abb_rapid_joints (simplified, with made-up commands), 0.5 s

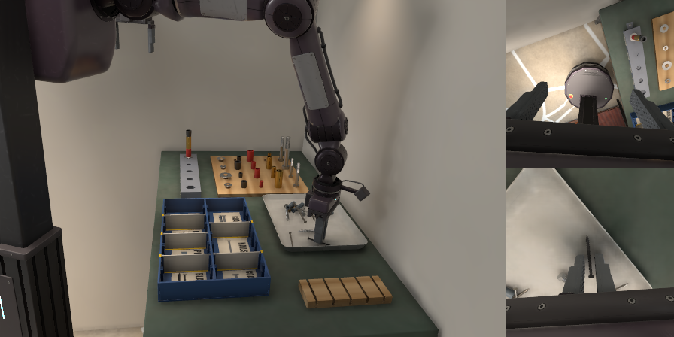R joints 6 92 -73 77 -24 14 7, 185 -635 24, 0 1 -100, -98 21 1, 13. L joints 122 12 -114 85 -76 33 161, 511 34 396, 0 0 -100, 0 -100 0, 110. Torso joints 916. Base. Camera -765 -666 571, 90 20 -37, 24 -97 6
T_ROB_R: MoveAbsJ [6.4,91.8,-73.4,77.4,-23.7,13.6,7.1], v10, fine, tool0;
T_ROB_R: g_MoveTo 13.0;
T_ROB_L: MoveAbsJ [122.0,11.8,-114.2,85.3,-75.9,32.5,160.9], v10, fine, tool0;
T_ROB_L: g_MoveTo 110.0;
Set_torso [916.2];
Set_base [0.0,0.0,0.0];

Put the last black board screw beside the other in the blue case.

T_ROB_R: MoveAbsJ [6.3,90.1,-73.3,75.5,-23.6,13.5,6.4], v20, fine, tool0;
T_ROB_R: g_MoveTo 0.0;
T_ROB_L: MoveAbsJ [122.0,11.7,-114.2,85.2,-75.9,32.5,160.9], v10, fine, tool0;
Set_base [0.0,0.1,0.0];
